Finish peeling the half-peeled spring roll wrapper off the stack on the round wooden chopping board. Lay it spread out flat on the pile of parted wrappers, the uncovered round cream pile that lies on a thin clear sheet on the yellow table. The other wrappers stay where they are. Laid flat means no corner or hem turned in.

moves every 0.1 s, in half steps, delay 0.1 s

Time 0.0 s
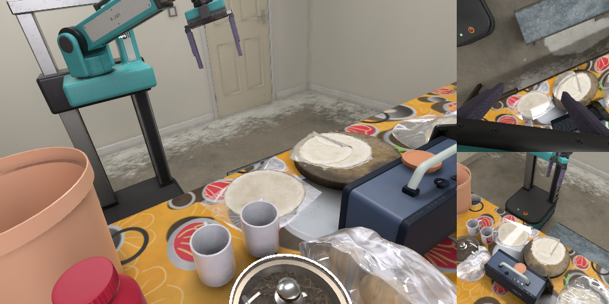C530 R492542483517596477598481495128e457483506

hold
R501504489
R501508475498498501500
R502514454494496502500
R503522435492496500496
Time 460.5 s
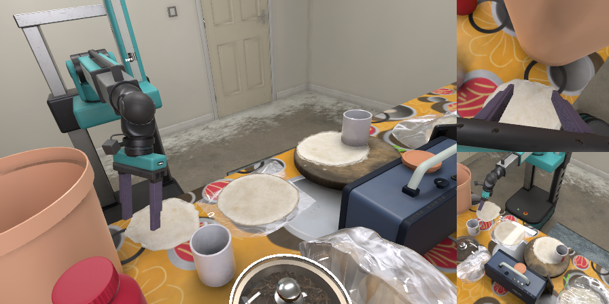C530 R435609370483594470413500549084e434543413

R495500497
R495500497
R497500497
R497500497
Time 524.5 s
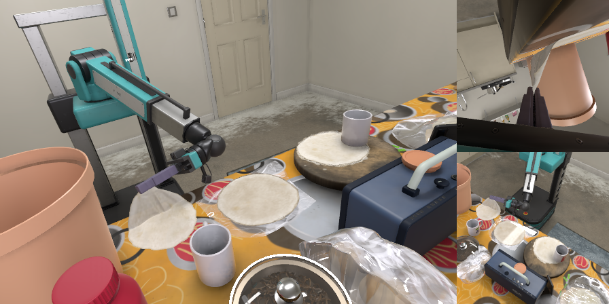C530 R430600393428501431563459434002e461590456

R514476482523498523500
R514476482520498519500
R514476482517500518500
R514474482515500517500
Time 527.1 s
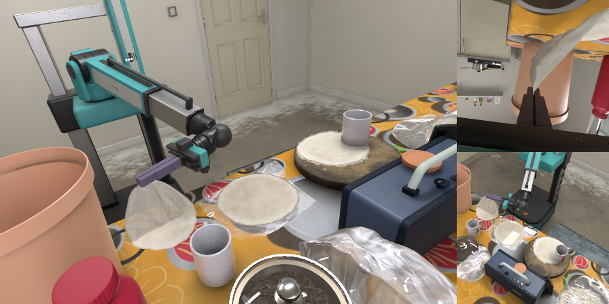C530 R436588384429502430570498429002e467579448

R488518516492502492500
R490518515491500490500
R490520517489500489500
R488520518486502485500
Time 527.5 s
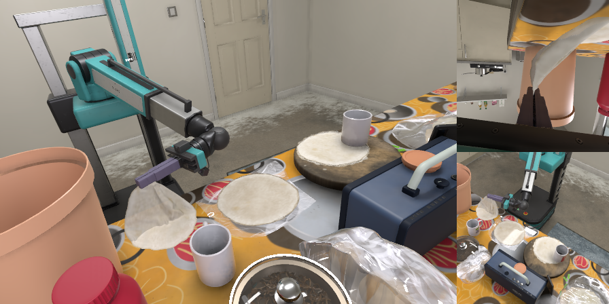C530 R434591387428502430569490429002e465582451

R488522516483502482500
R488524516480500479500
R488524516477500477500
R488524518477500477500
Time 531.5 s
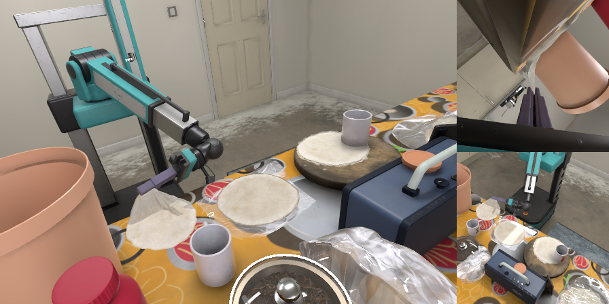C530 R427605397428502430544424452002e459594460

R514472484523500525500
R516472483523500525500
R517470481523498525500
R517470481523498525500
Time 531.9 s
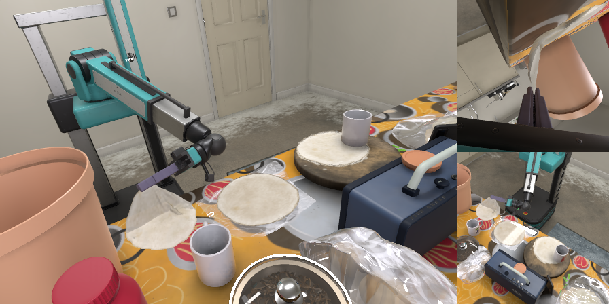C530 R430600394428502430555440442002e462589457

R520470482523498525500
R522470481523496523500
R522468481523496523500
R520468482520496521500
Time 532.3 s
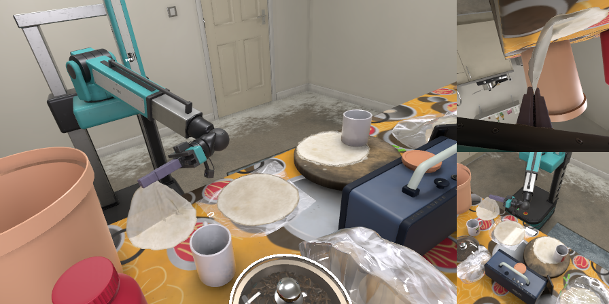C530 R434594390429501430564462434002e465584453

R522470483517496518500
R522470483514496515500
R523470485513494515500
R525468485513492515500
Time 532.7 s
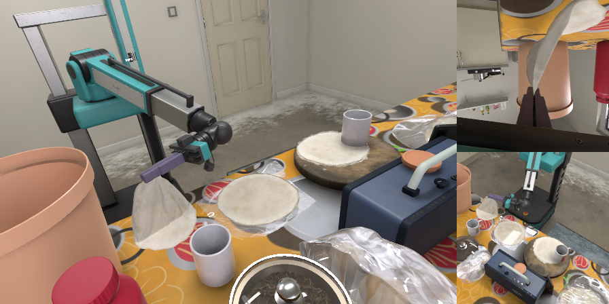C530 R439586386431502428571482431002e468578451

R525466487510490514500
R526468489510488512500
R526468489507486510500
R526468491506486507500
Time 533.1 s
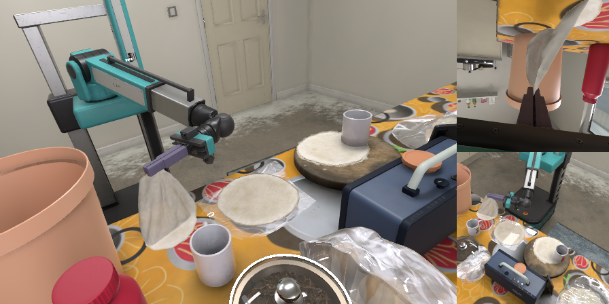C530 R444580383435501424576495435002e470573451

R524470491504486505500
R525470493501484502500
R525470493500482500500
R526470495500482500500
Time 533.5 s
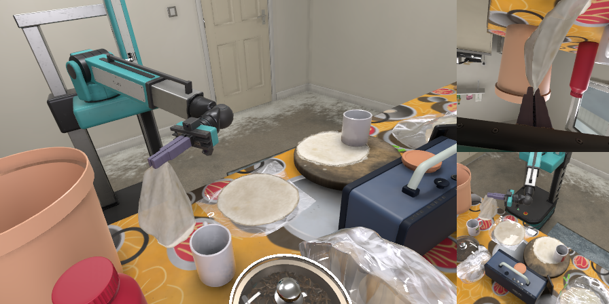C530 R449573382443501418582500443002e469567454

R526472495501480502500
R528472496500478500500
R526472497500478500500
R525474499500476500500
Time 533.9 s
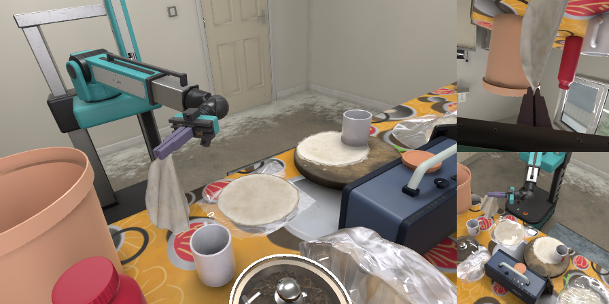C530 R455567380455502411589500455002e466562457

R523476502500476500500
R523478502500476500500
R523478502498476501500
R521480502498474501500
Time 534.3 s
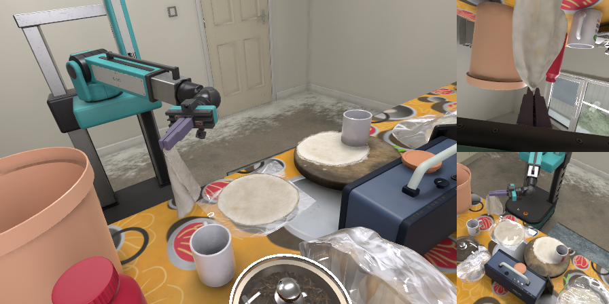C530 R460562381471502404596500471002e460557462

R520482505500474500500
R520482505500472500500
R520484505500472500500
R519484507500472500500
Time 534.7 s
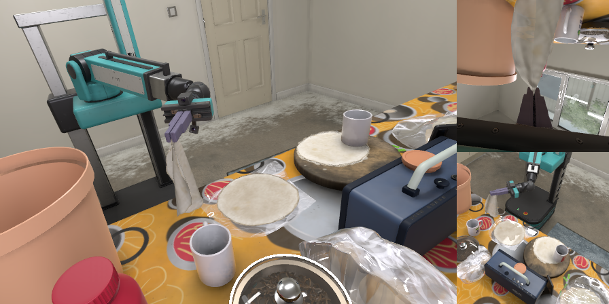C530 R464558381489502401599500489002e452554466

R517486508500474500500
R512492505500482500500
hold
hold
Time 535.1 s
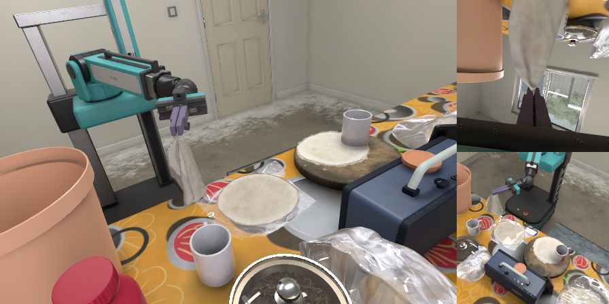C530 R467556383506502400600500506002e444552468

hold
hold
hold
hold
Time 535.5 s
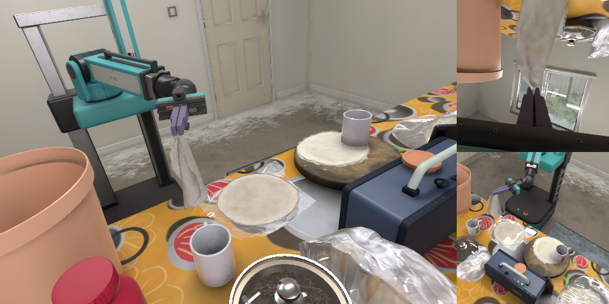C530 R468556383507502400600500507002e444552468

hold
hold
hold
hold
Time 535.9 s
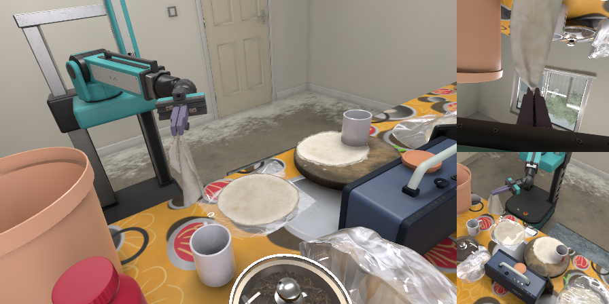C530 R468556383506502400600500506002e444552468

hold
hold
hold
hold
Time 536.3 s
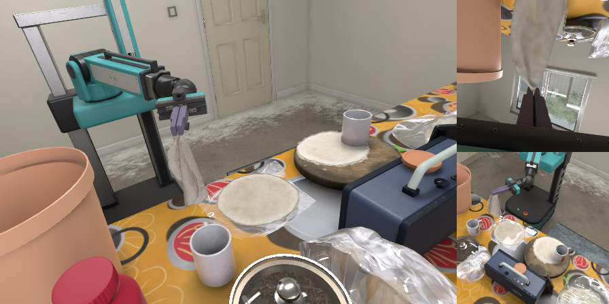C530 R468556383506502400600500506002e444552468

hold
hold
hold
hold
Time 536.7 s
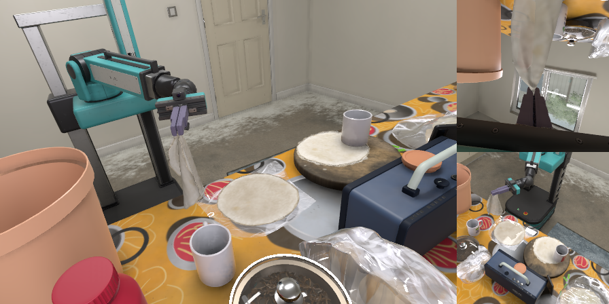C530 R468556383506502400600500506002e444552468

hold
hold
hold
hold
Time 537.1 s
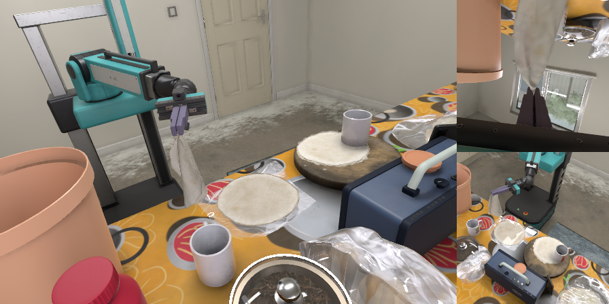C530 R468556383506502400600500506002e444552468

hold
hold
hold
hold
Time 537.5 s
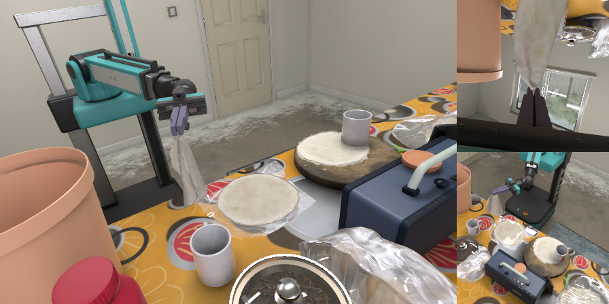C530 R468556383506502400600500506002e444552468

hold
hold
hold
hold
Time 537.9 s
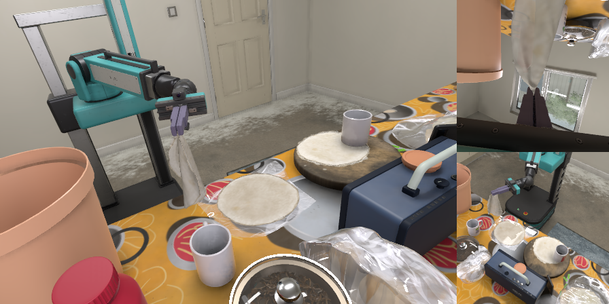C530 R468556383506502400600500506002e444552468

hold
hold
hold
hold
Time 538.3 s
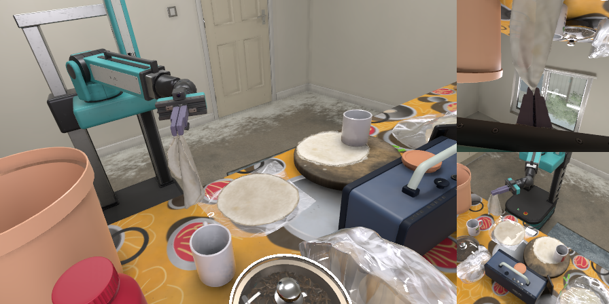C530 R468556383506502400600500506002e444552468

hold
hold
hold
hold
hold
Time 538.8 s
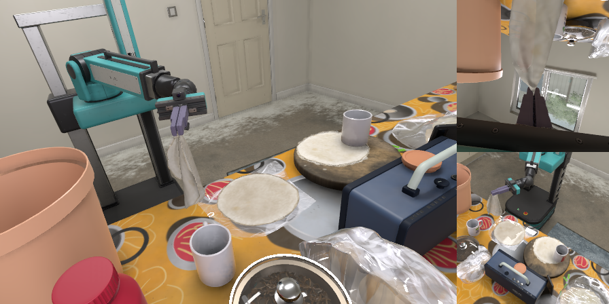C530 R468556383506502400600500506002e444552468

hold
hold
hold
hold
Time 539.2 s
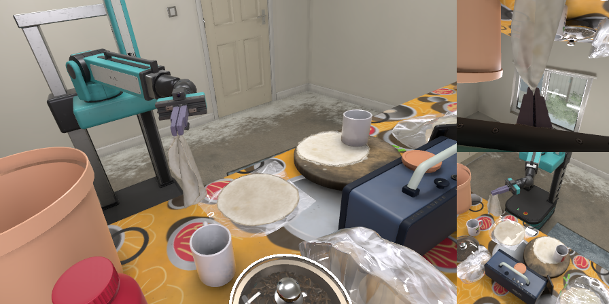C530 R468556383506502400600500506002e444552468

hold
hold
hold
hold
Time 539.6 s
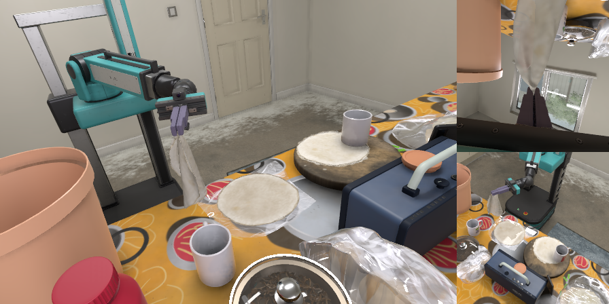C530 R468556383506502400600500506002e444552468

hold
hold
hold
hold
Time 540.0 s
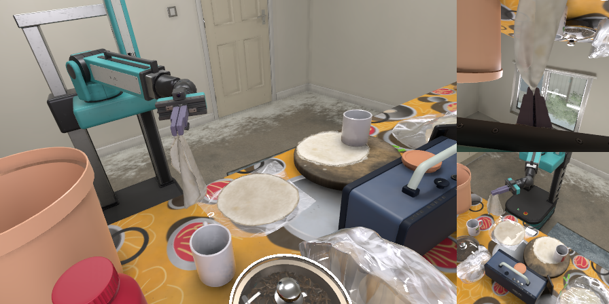C530 R468556383506502400600500506002e444552468

hold
hold
hold
hold
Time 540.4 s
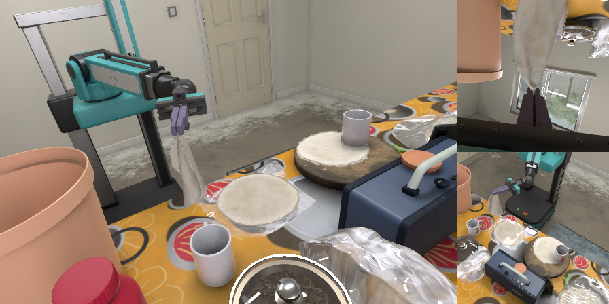C530 R468556383506502400600500506002e444552468

hold
hold
hold
hold
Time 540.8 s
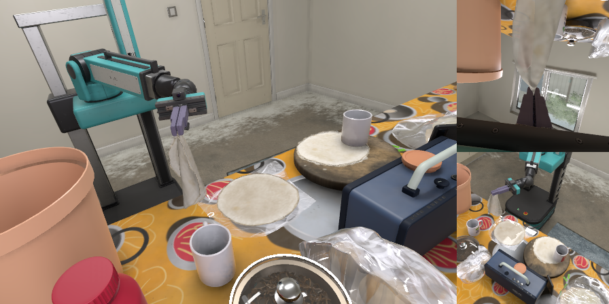C530 R468556383506502400600500506002e444552468

hold
hold
hold
hold
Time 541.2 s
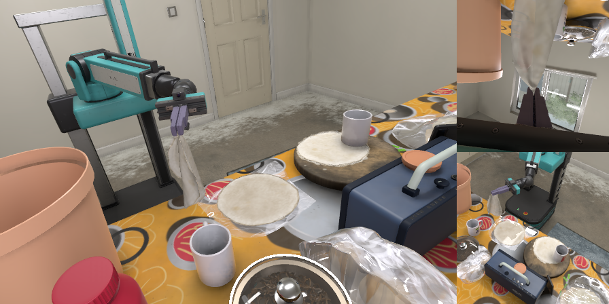C530 R468556383506502400600500506002e444552468

hold
hold
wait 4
R498498501500502500500
R484498511500510500500
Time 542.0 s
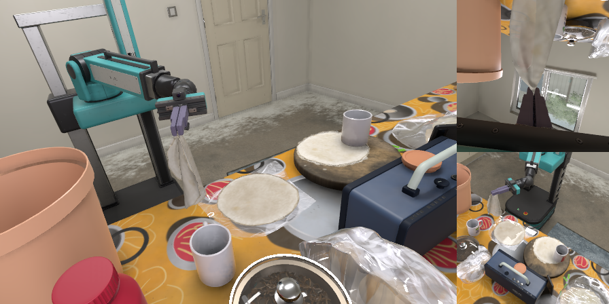C530 R468556383506502400600500506002e444552468

R472498518500518500500
R465500522500524500500
R463500523500526500500
R461500523500526500500
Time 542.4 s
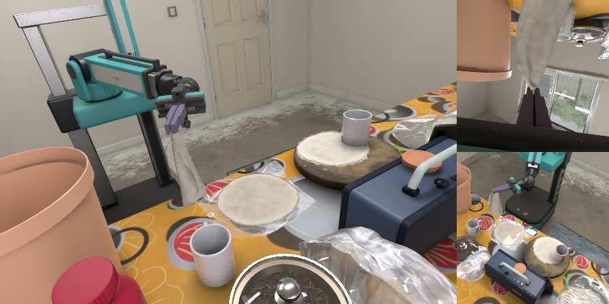C530 R464555385498501400600500498002e446552470

R461500523500526500500
R460500521500526500500
R460502520500528500500
R460502521500528500500
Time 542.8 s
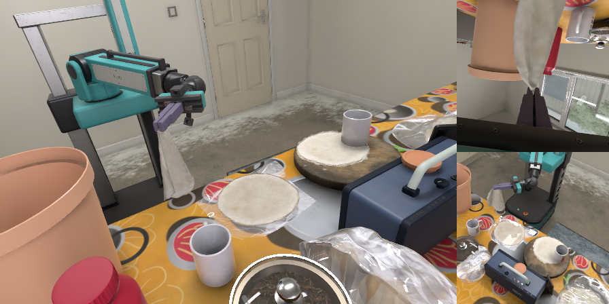C530 R455555391478501403597500478002e450552473

R458502522500530500500
R455504523500532500500
R453508524500534500500
R451512524500534500500
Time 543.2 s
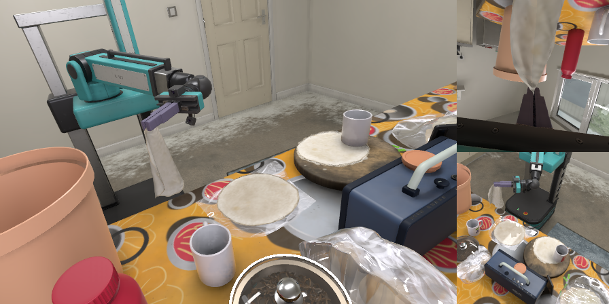C530 R446556395458501409591500458002e454552472

R451514524500534500500
R452516522500534500500
R456518521500532500500
R459520518502528499500
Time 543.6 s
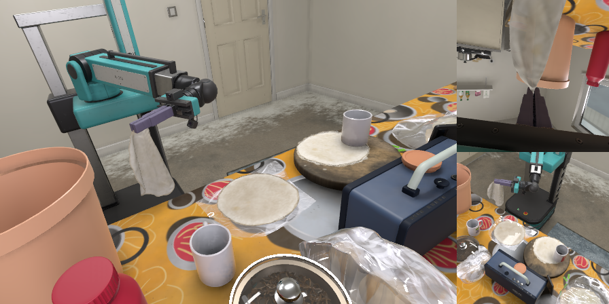C530 R436559400438501422578500438002e459555469

R463520517502526499500
R466522514500522500500
R470526511500518500500
R471532508500516500500
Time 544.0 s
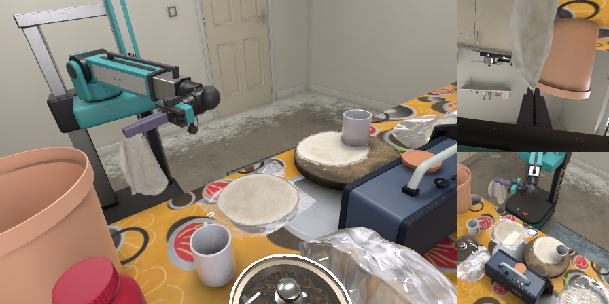C530 R428563404425502434566500425002e460558464

R473538508500516500500
R477542506500514500500
R479544506500514500500
R480544503499512498500
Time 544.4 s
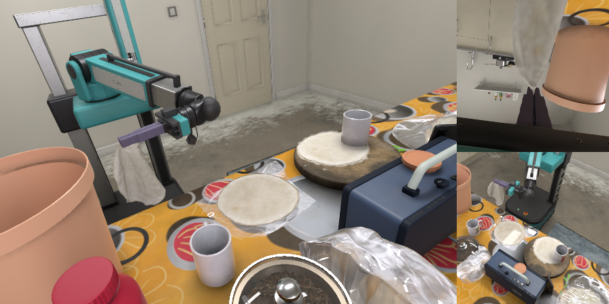C530 R422571406418501443557500418002e460565460

R484544502501508498500
R488546503502506499500
R492544502
R494546502500502500500
